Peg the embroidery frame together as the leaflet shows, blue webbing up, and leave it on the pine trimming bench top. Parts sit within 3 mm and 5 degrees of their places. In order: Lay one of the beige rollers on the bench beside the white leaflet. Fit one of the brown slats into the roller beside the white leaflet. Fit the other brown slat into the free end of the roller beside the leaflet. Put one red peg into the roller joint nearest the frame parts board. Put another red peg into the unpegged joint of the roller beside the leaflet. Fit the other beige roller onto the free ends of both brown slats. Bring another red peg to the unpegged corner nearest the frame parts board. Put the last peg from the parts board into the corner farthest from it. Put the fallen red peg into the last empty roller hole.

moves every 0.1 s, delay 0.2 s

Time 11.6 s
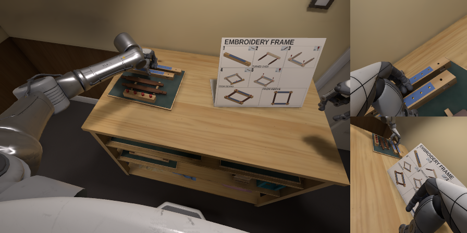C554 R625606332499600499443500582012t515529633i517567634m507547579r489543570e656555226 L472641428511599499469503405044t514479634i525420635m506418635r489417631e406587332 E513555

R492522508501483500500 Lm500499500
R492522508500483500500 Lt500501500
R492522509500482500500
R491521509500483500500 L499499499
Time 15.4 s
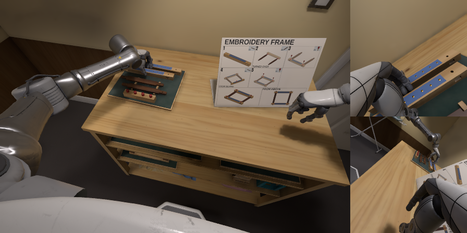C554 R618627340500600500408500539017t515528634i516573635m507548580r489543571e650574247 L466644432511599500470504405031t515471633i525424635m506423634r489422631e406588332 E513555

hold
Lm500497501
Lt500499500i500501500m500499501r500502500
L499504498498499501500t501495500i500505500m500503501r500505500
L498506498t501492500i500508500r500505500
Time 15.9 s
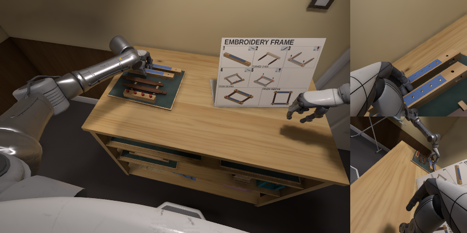C554 R618627340500600500408500539017t515528634i516573635m507548580r489543571e650574247 L466645432511599501470504405037t514476634i525422635m506425634r489422631e406588332 E513555

L498505498498500500500t501496500i500505500m500498501r500505500
Lt500497500i500505500r500505500
R499499500 L499505498t500496499i500503499m500502500r500505500
Lt501484496i499509498m500506499r500502499
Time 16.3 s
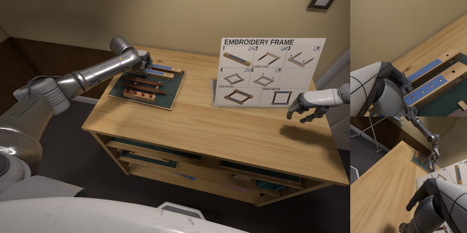C554 R618627340500600500408500539017t515528634i516573635m507548580r489543571e650574247 L466645432511599500470504405029t515471634i525427636m507426635r489428631e406588332 E513555

Lt503473491i498514495m500509497r500504499
L499504498t503471490i498515495
L499498498t503472490i498517495m499508498r500504499
L499490498t503472490r500505499
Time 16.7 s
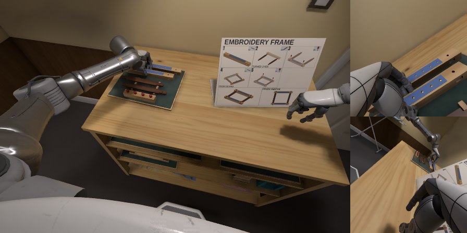C554 R618627340500600500408500539017t515528634i516573635m507548580r489543571e650574247 L466645432511599501470504405025t515470634i525429635m507429634r489429631e406588332 E513555

L503475495t502472490e495486505
L509464488t502472490m500507498
L520471474t502472490
L530485463t502472490
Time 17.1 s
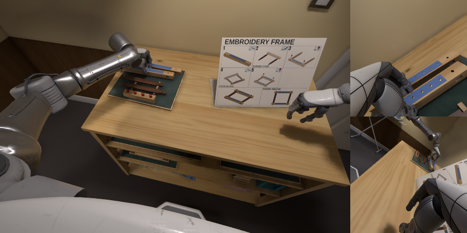C554 R618627340500600500408500539017t515528634i516573635m507548580r489543571e650574246 L467638430511599499470503404025t515470634i524429636m506429635r489430632e403584332 E513555

L534494458t502472490
L535497457499499500500t502472490
L536499456t502472490r500505498
L537498456t502472490
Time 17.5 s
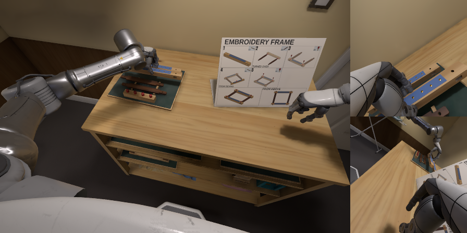C554 R618627340500600500408500539017t515528634i516573635m507548580r489543571e650574247 L479632414510599499471503404025t515470634i524429636m506429635r489430632e401588329 E513555

L536498456t502472490e513513499
L536499456t502472490r500504499e516513500
L536499456t502472490e520515500
L536499457499499500500t502472490e523516500
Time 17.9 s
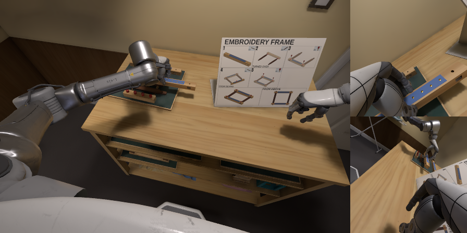C554 R618627340500600500408500539017t515528634i516573635m507548580r489543571e650574247 L495632396510599499472502404025t515470634i524429636m506429635r489430631e406595328 E513555

L535498457t502472490e526516501
L535498457t501472490e528516500
L535498457500500500500t501472490e530515500
L535498457t501472490e533514500
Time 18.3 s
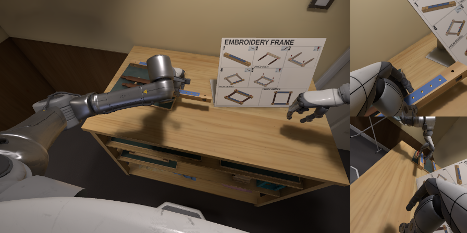C554 R618627340500600500408500539017t515528634i516573635m507548580r489543571e650574247 L511631377510599499473502404025t515470634i524429636m506429635r489430632e416602327 E513555

L536498458t501472490e537514499
L538498461t501472490e541512499
L544499469499500500500t501472490e547508501
L549499480500499500500t501473490e552503502
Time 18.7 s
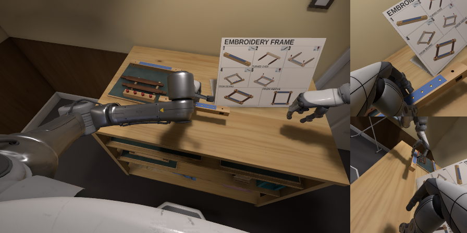C554 R618627340500600500408500539017t515528634i516573635m507548580r489543571e650574247 L527631358510599499473502404025t515470634i524429636m506429635r489430632e432609326 E513555

L551500494t501473490e552497503
L552501506t501473490e550492505
L550503514t501473491e547489505
L546504518500500499500t501473491e543487503
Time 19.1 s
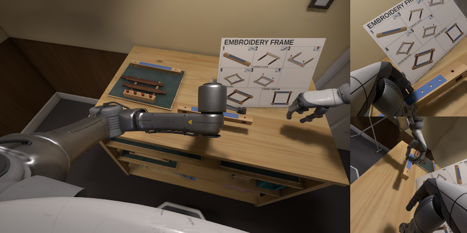C554 R618627340500600500408500539017t515528634i516573635m507548580r489543571e650574247 L549632352510600499474502403024t515470634i524429636m506429635r489430632e455608328 E513555

L537510515t500473491r500505498e534490499
L526517511t500473491i499516495e523496496
L513524506t500473491m500506498e511503494
L503527503t500473491r500504499e503507493
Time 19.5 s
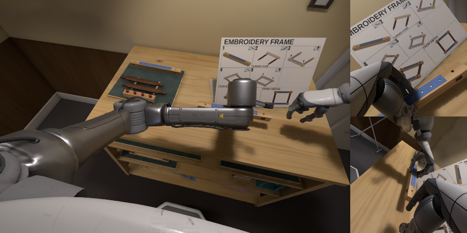C554 R618627340500600500408500539017t515528634i516573635m507548580r489543571e650574247 L568636358509600499474501403025t515470634i524429636m506429635r489430631e470604327 E513555

L498522501500499499500t500474491i498515495e499507494
L497514500t500474491
L498510499t500474491
L499507499t500474491
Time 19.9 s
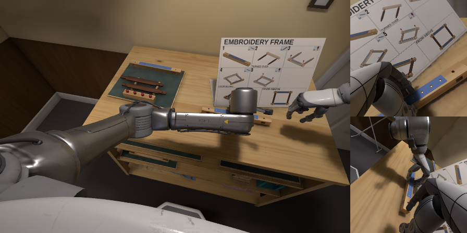C554 R618627340500600500408500539017t515528634i516573635m507548580r489543571e650574247 L570646359510599499475501403025t515470634i525429636m506429635r488430631e470607325 E513555

L498504499t500473490
L498504500t500472490i499515495
Lt500472490i499516495
Lt500471490
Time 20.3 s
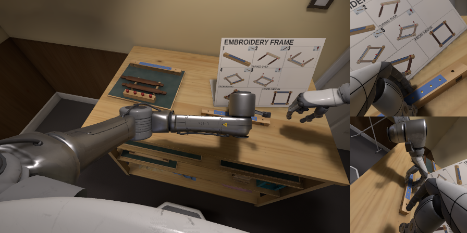C554 R618627340500600500408500539017t515528634i516573635m507548580r489543571e650574247 L571648359511599499475502403024t515470634i524429635m506429635r488430631e470608324 E513555

R498499500 Lt500478493i499512497m500504499r500503499
R494500502500499500500 L498503500t500492498i499504499m500502500r500501500
R488502506501498500500 Lt500501500i499500500m500499500r500499500
R477505511501496500500 L498501500i500499500
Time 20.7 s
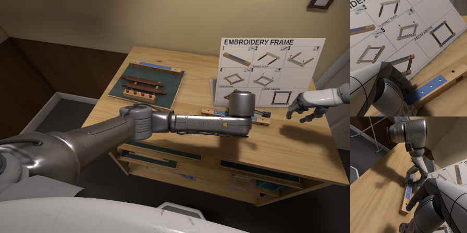C554 R617627341500600500408500539017t515528634i516573635m507548580r489543571e650575248 L571648360511599499475502403025t515470634i525429635m506429635r488430631e470608324 E513555

R467507516500495501500 L498498500i500499500m500499500r500499500
R460509520500493501500 L498491500t500500499i500499500m500499500r500499500
R456510521501492501500 L498483499t500502500i500497500m500497500r500497500
R457510521502493501500 L495473500t499506500i500494500m500493500r500492500
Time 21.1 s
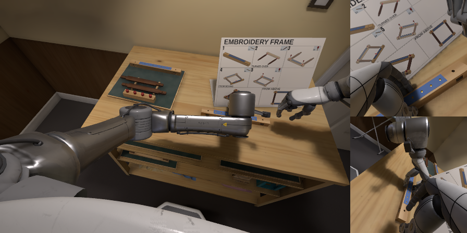C554 R606630346498600500406499533017t515528634i516573635m507548580r489543571e644580257 L570648359510599499475501403029t515472634i525428636m507428635r488428631e470607324 E513555

R461511518501494501500 L489466501t498509500i500491500m500490500r500489500e494489512
R473515512501496501500 L474471504500501500500t498509500i500490500m500490500r500489500e479492513
R485519507501497501500 L459481508e465498510
R493517502 L451489510e457502507
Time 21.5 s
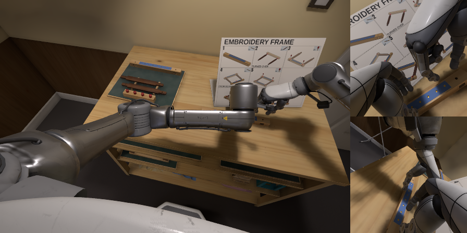C554 R589636355497600501403497523017t515528634i516573635m507548580r489543571e636586269 L567636360511599499475502403043t514479634i525420636m507419635r488419631e465604328 E513555

R497513500 L449495511e454502504
R500510499 L449498515500501500500e453500503
R500508499 L450499518e453498502
L451500521e456495501
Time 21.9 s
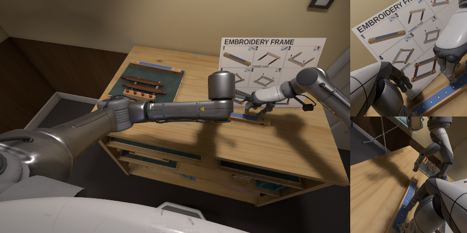C554 R587643357496600501402496521017t515528634i516573635m507548580r489543571e634590270 L547632365511599499474502403052t513483634i525415636m507415635r488414631e446605331 E513555

R499501499 L452500524500501501500
L454500526
L455500527
L456501527
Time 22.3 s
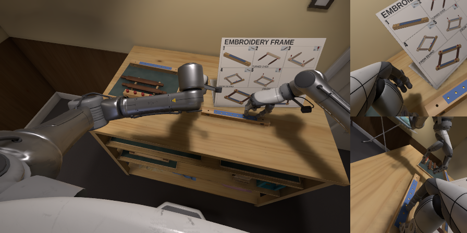C554 R587645357496600501402496521017t515528634i516573635m507548580r489543571e635590270 L526632375510599499472502404052t513483634i525415636m507415635r488414631e427603330 E513555

L456500528500501500500e466486497
L455500528e467484497
L455501527e470485496
L456500527
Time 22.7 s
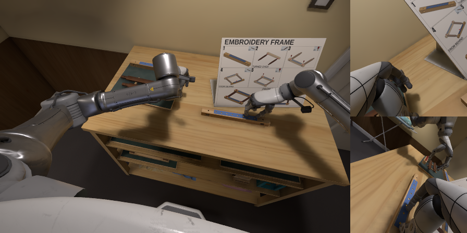C554 R587645357496600501402496521017t515528634i516573635m507548580r489543571e634590270 L507633388510599499471502404052t513483634i525415636m507415635r488414631e411597329 E513555

L456500527500501500500
L456500527
L456500528
L456500528
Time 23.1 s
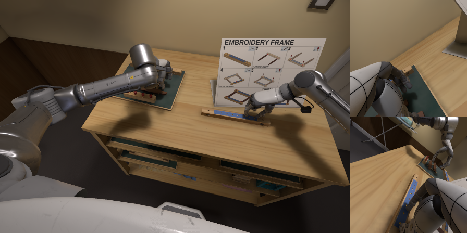C554 R587645357497600501402496521017t515527634i516573635m507548580r489543571e635590270 L487633400510599498470501405052t513483634i525415636m507415635r488414631e399591326 E513555

L457502526501500500500
L465509521
L475517515
L486517507500500500500
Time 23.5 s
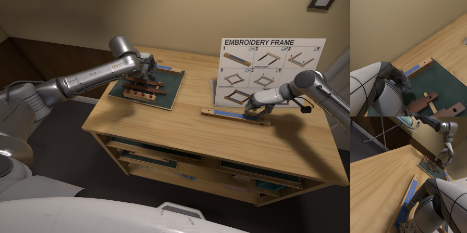C554 R587645357497600501402496521017t515527634i516573635m507548580r489543571e635590270 L469635413511599498470502405052t513483634i525415636m507415635r488414631e393586325 E513555

L496514501e502503500
L500507499
L500501499
hold
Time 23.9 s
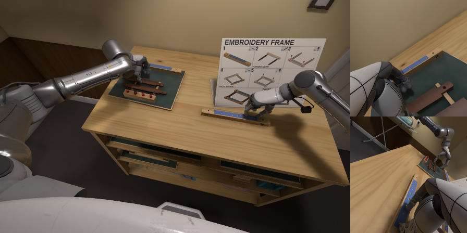C554 R587645357497600501402496521017t515527634i516573635m507548580r489543571e635590270 L464641416511599498470501405052t513483634i525415636m507415635r488414631e393587324 E513555

hold
L500505498501501500500t501496500i500504500m500503500r500504500
Rt500501500 L501511497502501500500t501492500i500507500m500506500r500507500
Rt500501501 L500513497t502490500i500510500m500509500r500510500
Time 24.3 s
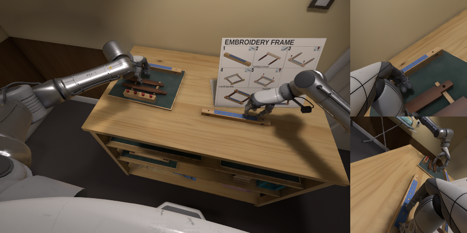C554 R587645357497600501402496521017t515527634i516573635m507548580r489543571e635590270 L464643415511599499469502405051t513483634i525416636m507415635r488415631e393588324 E513555

L500511497t502489501i500511500m500511501r500511500
L500506498t502490500i500511500m500511500r500511500
Rt500501500 Lt501492500i500506500m500505500r500505500
Lt500501500i500501500m500505500r500505500
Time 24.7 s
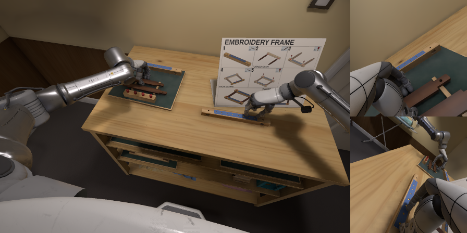C554 R587644357497600501402496521017t515527635i516573635m507548580r489543571e635590270 L464647415511599500469503405027t515471635i525428636m507428636r488428631e394591322 E513555

Lt500494498i500504498m500502499r500501500
Rt500501499 Lt502482495i499511497m500505498r500503499
L500499499t503471490i498516495m500506497r500504499
L500493499t503470489i498516495m500507497
L501485499t503470489i498517494m499508497r500504499
L503473496500501500500t503471489i498518494r500505498
